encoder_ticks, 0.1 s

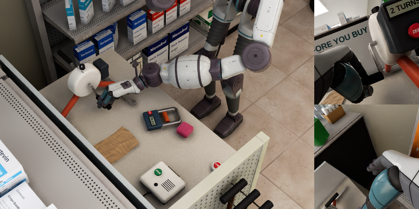R joints 65 -17 47 120 157 115 -156, 667 -384 1222, 45 60 -67, 51 -78 -36, 119, tips 21 -14 152, 30 130 154, 6 130 155. L joints 55 26 -75 78 -35 -37 108, 845 6 832, 60 -26 -76, -78 0 -62, 2, tips 23 -43 152, 24 -73 153, 9 -57 80. Torso joints 554. Camera 1572 1135 2453, -43 -47 -77, -73 68 0
2788,1854,2578,3412,3831,3358,275,119,21,-14,152,30,130,154,6,130,155,2674,2347,1198,2932,1650,1623,3281,2,23,-43,152,24,-73,153,9,-57,80,554

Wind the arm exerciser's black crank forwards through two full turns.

2788,1853,2577,3412,3831,3358,275,119,21,-14,152,30,130,154,6,130,155,2674,2355,1197,2947,1660,1618,3273,20,22,-27,152,22,-88,154,9,-55,86,554
